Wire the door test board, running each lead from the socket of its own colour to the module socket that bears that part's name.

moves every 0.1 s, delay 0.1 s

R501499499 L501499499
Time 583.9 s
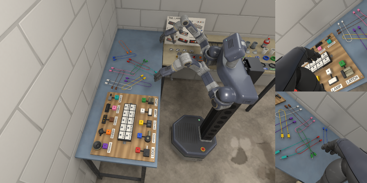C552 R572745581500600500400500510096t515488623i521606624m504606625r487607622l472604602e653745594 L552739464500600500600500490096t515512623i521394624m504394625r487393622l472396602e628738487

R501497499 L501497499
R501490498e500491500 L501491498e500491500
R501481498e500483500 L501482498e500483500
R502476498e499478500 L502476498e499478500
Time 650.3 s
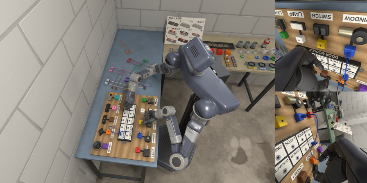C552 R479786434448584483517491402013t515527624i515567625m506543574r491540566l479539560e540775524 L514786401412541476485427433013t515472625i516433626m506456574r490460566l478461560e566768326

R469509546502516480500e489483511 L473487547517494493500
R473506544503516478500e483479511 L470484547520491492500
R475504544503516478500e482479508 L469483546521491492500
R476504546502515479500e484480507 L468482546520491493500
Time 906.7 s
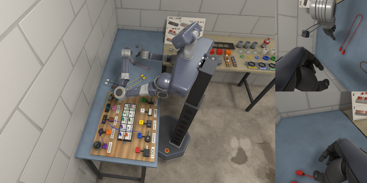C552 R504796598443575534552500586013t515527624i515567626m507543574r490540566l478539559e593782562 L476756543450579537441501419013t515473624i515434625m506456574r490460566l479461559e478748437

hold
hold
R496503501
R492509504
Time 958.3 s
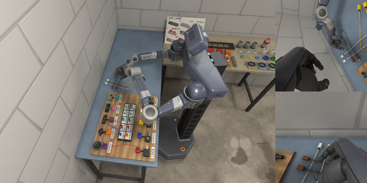C552 R460806527482574435404500527013t515527624i515566626m507543574r490541566l478539559e571767570 L473747478438578506490500400012t515472624i515433625m506457574r490459566l479461560e522719375

R502498500500500501500
hold
hold
hold
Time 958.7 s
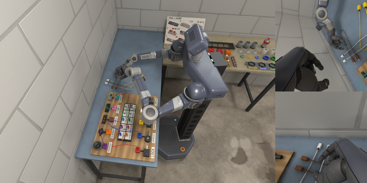C552 R459806528483574435403500525013t515527624i515566626m507543574r490541566l478539559e570768570 L474747477438578506490500400012t515472624i515433625m506457574r490459566l479461560e522719375

hold
R501499498
R501499497
hold
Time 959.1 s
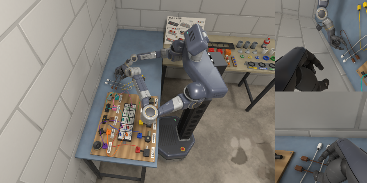C552 R459807528483574435403500525013t515527624i515566626m507543574r490541566l478539559e570768570 L473747477438578506490500400012t515472624i515433625m506457574r490459566l479461560e522719375

hold
hold
R499502494
R497505487
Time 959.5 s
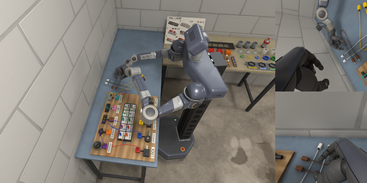C552 R459807527483574435403500525013t515527624i515566626m507543574r490541566l478539559e570768570 L473747477438578506490500400012t515472624i515433625m506457574r490459566l479461560e522719375

R495510477e488502496
R493514471501501500500
R494516472
R495516477
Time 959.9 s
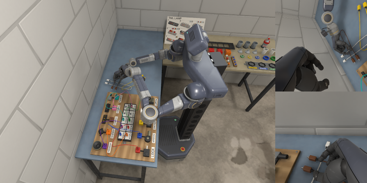C552 R456812517483575436403500526013t515527624i515566626m507543574r490541566l478539559e566769568 L473747477438578506490500400012t515472624i515433625m506457574r490459566l479461560e522719375

R497516484
R499515491
R500511495
R500506496
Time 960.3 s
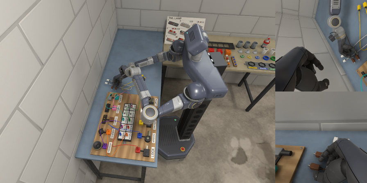C552 R454819511483575436403500526013t515527624i515566626m507543574r490541566l478539559e562773564 L473747477438578506490500400012t515472624i515433625m506457574r490459566l479461560e522719375

R501503498
R501500499
hold
Rt499500500
Rt499504500i500495500
Rt499505500i500494500
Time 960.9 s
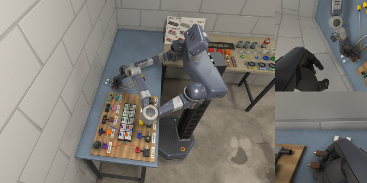C552 R454821511483575436403500526012t516527624i515566626m507543574r490541566l478539559e562774563 L473747477438578506490500400012t515472624i515433625m506457574r490459566l479461560e522719375

R501500499500500500500i500494500
Rt499505500i500493500
Rt499505500i501493500
Ri501493500
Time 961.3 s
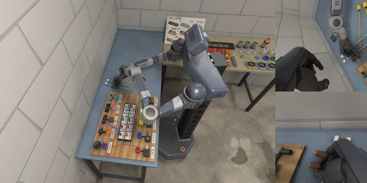C552 R454821511483574436403500526005t516532625i515560626m507543574r490541566l478539559e562774563 L473747477438578506490500400012t515472624i515433625m506457574r490459566l479461560e522719375

Rt500504499i501494498
Rt500511496i502488495m500500498r500500498l501500498
Rt501518493i503482492m500500497r500500497
Rt501520493i504481492m500500497l501500497
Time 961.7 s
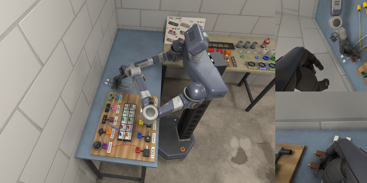C552 R454821511483574436403500526003t516532625i516557626m507543573r490540566l479539559e562774563 L473747477438578506490500400012t515472624i515433625m506457574r490459566l479461560e522719375

Rt501520493m500500497r500500497
Rt500514496i501487495m500500497r500500497l501500498
Rt500515495i497485494m500500497l501500498
Rt501517494i498482492m500500497r500500497l500500498
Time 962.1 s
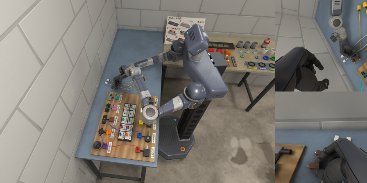C552 R454821510483574436403500526001t516534624i521556626m507543569r490540562l479539556e562774563 L473747477438578506490500400012t515472624i515433625m506457574r490459566l479461560e522719375

Rt501519494i502480492m500500497l500500498
Rm500500497r500501497l500500498
R501498499t501518494m500500497r500501497l500501498 Lt500504500i500497500
R501493499t501517494i503482493m500501498
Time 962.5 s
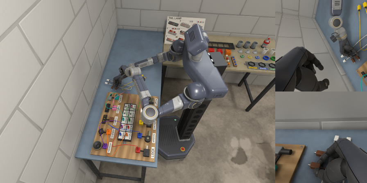C552 R454821510483574436403500526001t516534624i516557626m507543566r490540559l479539554e562774563 L473747477438578506490500400012t515472624i515433625m506457574r490459566l479461560e522719375

R501486500t501514495i503485494m500501498r500501498l500501499e498494505
R502473501499499501500t501508498i502490497l500501499e499490509
R504461502498498502500t501507498i502492497r500501499e502489511
R506452505495497503500m500500501l500501500e505487513
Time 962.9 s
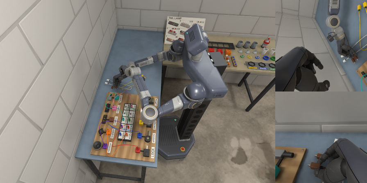C552 R454814511483574435403500525003t515533624i516557626m507544563r490542557l478541552e562772565 L473747477438578506490500400018t515476624i515430625m506457574r490459566l479461560e522719375

R507445506493496505500i501492497r500501501e508486513
R508442508493495506500e509488512
R509441509492494507500e508490509 L502500500
R510440509491494507500t501509497i501491497e507492507 L502501506
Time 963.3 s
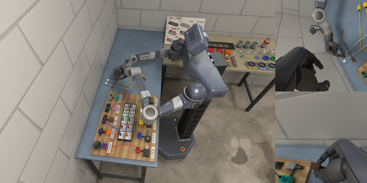C552 R456791514482567428402495520003t515533624i516557626m507544564r490542557l478541552e566766571 L473747477438578506490500400018t515476624i515430625m506457574r490459566l479461560e522719375

R510440509491494507500t501510497i501490497r499500499e504493506 L503504514500501500500
R509440509492494507500t502512497i502488496m500500499e500493505 L504508525500502500500
R508440508492494506500t502513497i502487496l500500499e496491505 L505510534500503500500
R507440507492495506500t502514496i502486495m500501499r500501499e493488506 L506511540500503500500
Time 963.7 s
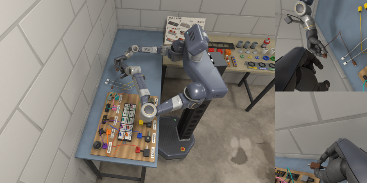C552 R460764518482555419402486513003t515533624i516557626m507544564r490542557l478542552e569762574 L474749484438579507489500401018t515476624i515430625m506457574r490459566l479461560e520719381

R506440506493495506500i502485494e491485507 L507512542500503500500
R505439505494496505500t502514495e488482507 L507512543501503501500
R505439504495496505500e487479507 L507512543501503501500
R505439503495496505500e486478507 L507513542500504500500
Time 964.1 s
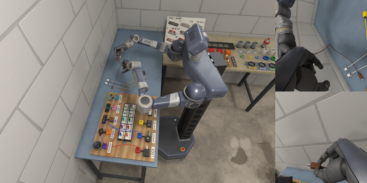C552 R463737521484545412402479507003t516533625i516557626m507545563r490543556l478542551e565755577 L476755503439579510484500401018t515476624i515430625m506457574r490459566l479461560e516720397

R504439503495497505500e485477506 L506512542500504500500
R504439504495497505500e484476504 L506512540501503500500
R504440504495497505500e485475503 L506511537501503501500
R504442503495497505500e485475502 L505508527
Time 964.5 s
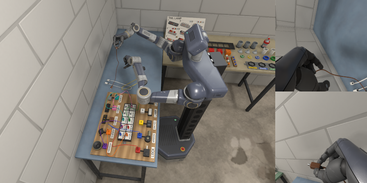C552 R464710523485538408404472504003t516533624i516557626m507545563r490543556l478542551e559744580 L478761523440579513479500402018t515476624i515430625m506457574r490459566l479461560e516723415

R504446502495497505500e484477500 L504504517500501500500
R504459501496498504500e488483499 L503501507
R503474500498499502500
R502486500499499501500
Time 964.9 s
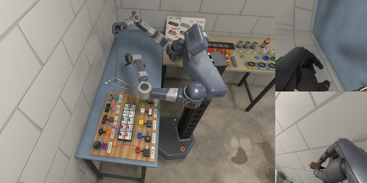C552 R465687525487530406406466502003t516533624i516556626m507545563r490543556l478542551e554734580 L480764532440579514477500403018t515476624i515430625m506457574r490459566l479461560e517725423

hold
hold
hold
hold
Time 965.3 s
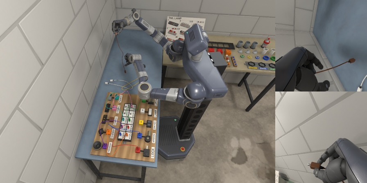C552 R465683525488529405406465501003t516533624i516556626m507545563r490543556l478542551e552732580 L480764532440579514477500403018t515476624i515430625m506457574r490459566l479461560e517725423

hold
hold
hold
L501498499
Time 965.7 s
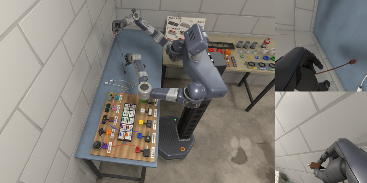C552 R465684525488529405406465501003t516533624i516556626m507545563r490543556l478542551e552733580 L480764532440579514477500403018t515476624i515430625m506457574r490459566l479461560e517725423

hold
hold
hold
hold
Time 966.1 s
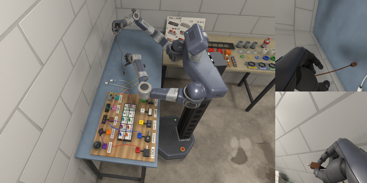C552 R465684525488529405406465501003t516533624i516556626m507545563r490543556l478542551e552733580 L480763532440579514477500403018t515476624i515430625m506457574r490459566l479461560e517724423

hold
hold
hold
hold
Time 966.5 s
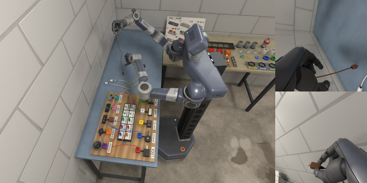C552 R465684525488529405406465501003t516533624i516556626m507545563r490543556l478542551e552733580 L480763532440579514477500403018t515476624i515430625m506457574r490459566l479461560e517724423

hold
hold
hold
hold
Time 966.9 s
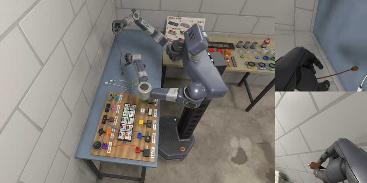C552 R465684525488529405406465501003t516533624i516556626m507545563r490543556l478542551e552733580 L480763532440579514477500403018t515476624i515430625m506457574r490459566l479461560e517724423

hold
hold
hold
hold
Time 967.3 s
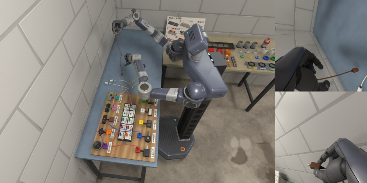C552 R465684525488529405406465501003t516533624i516556626m507545563r490543556l478542551e552733580 L480763532440579514477500403018t515476624i515430625m506457574r490459566l479461560e517724423

hold
hold
hold
hold
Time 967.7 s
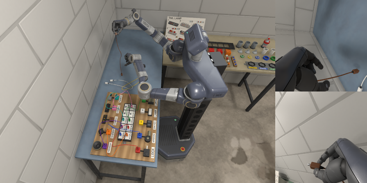C552 R465684525488529405406465501003t516533624i516556626m507545563r490543556l478542551e552733580 L480763532440579514477500403018t515476624i515430625m506457574r490459566l479461560e517724423

hold
hold
hold
hold
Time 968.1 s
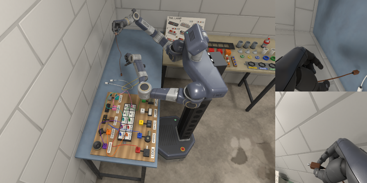C552 R465684525488529405406465501003t516533624i516556626m507545563r490543556l478542551e552733580 L480763532440579514477500403018t515476624i515430625m506457574r490459566l479461560e517724423

hold
hold
hold
hold
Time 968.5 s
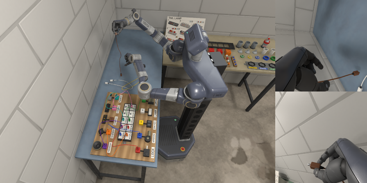C552 R465684525488529405406465501003t516533624i516556626m507545563r490543556l478542551e552733580 L480763532440579514477500403018t515476624i515430625m506457574r490459566l479461560e517724423

hold
hold
hold
hold
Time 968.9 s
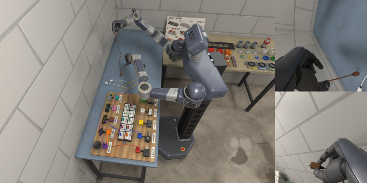C552 R465684525488529405406465501003t516533624i516556626m507545563r490543556l478542551e552733580 L480763532440579514477500403018t515476624i515430625m506457574r490459566l479461560e517724423

hold
hold
hold
hold
hold
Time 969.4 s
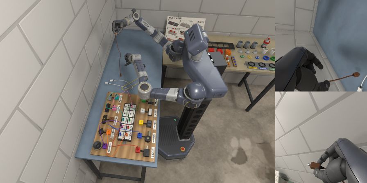C552 R465684525488529405406465501003t516533624i516556626m507545563r490543556l478542551e552733580 L480763532440579514477500403018t515476624i515430625m506457574r490459566l479461560e517724423

hold
hold
hold
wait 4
Rt502515495i502487495 L501508500502501502500
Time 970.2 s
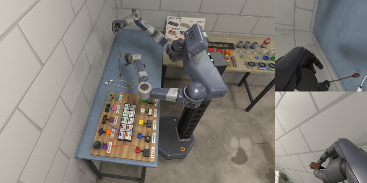C552 R465684525488529405406465501003t516533624i516556626m507545563r490543556l478542551e552733580 L480763532440579514477500403018t515476624i515430625m506457574r490459566l479461560e517724423

L501520502504502504500
L499535504505502507500
L497546506506501509500
L496552507505498508500
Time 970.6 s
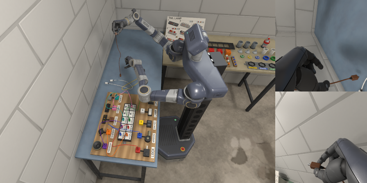C552 R465684525488529405406465501003t516533624i516557626m507545563r490543556l478542551e552733580 L478775534434573520475504403018t515476624i515430625m506457574r490459566l479461560e517731422

L494553506502494507500
L490549504499490505500e515530522
L487542503497487502500e516521528
L484529501497489501500
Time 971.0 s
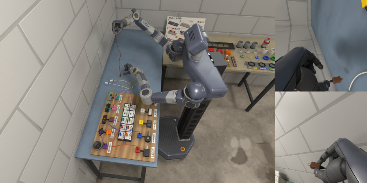C552 R465684525488529405406465501003t516533624i516557626m507545563r490543556l478542551e552732580 L474798536427567513486503401018t515476624i515430625m506457574r490459566l479461560e522746428

L483519500498493501500
L482510500
L484505500
L488501499
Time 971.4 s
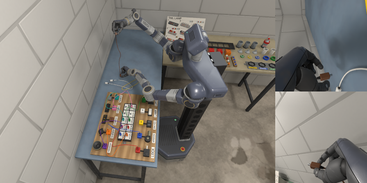C552 R465684525488529405406465501003t516533624i516557626m507545563r490543556l478542551e552733580 L466806537426567504494500400018t515476624i515430625m506457574r490459566l479461560e527749437

L493500499
hold
L501499499
hold
